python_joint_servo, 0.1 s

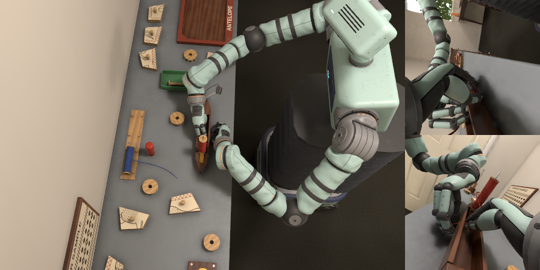R joints 76 13 -45 59 121 -68 -26, 539 153 27, -25 41 -88, 11 91 39, 0, tips 12 36 105, 18 43 106, 3 38 105. L joints 33 39 -10 113 107 -87 -54, 504 140 15, 47 -28 -83, 30 94 -15, 16, tips 13 -22 104, 17 -51 106, 3 -51 105. Torso joints 142. Base. Camera 550 690 1213, 0 -41 -91, -100 -7 4
right.servo_j([1.324, 0.228, -0.784, 1.037, 2.113, -1.188, -0.453])
right.gripper.move(0.000)
right.move_thumb(0.012, 0.036, 0.105)
right.move_index(0.018, 0.043, 0.106)
right.move_middle(0.003, 0.038, 0.105)
left.servo_j([0.585, 0.687, -0.173, 1.966, 1.863, -1.526, -0.934])
left.gripper.move(0.016)
left.move_thumb(0.013, -0.022, 0.104)
left.move_index(0.017, -0.051, 0.106)
left.move_middle(0.003, -0.051, 0.105)
torso.move(0.142)
base.move(0.000, 0.000, 0.000)

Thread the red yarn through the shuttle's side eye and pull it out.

right.servo_j([1.324, 0.227, -0.784, 1.036, 2.113, -1.189, -0.454])
right.move_thumb(0.013, 0.044, 0.103)
right.move_index(0.017, 0.036, 0.104)
right.move_middle(0.004, 0.037, 0.105)
left.servo_j([0.583, 0.687, -0.173, 1.967, 1.861, -1.526, -0.935])
left.gripper.move(0.008)
left.move_thumb(0.013, -0.026, 0.104)
left.move_index(0.017, -0.045, 0.106)
left.move_middle(0.003, -0.046, 0.105)
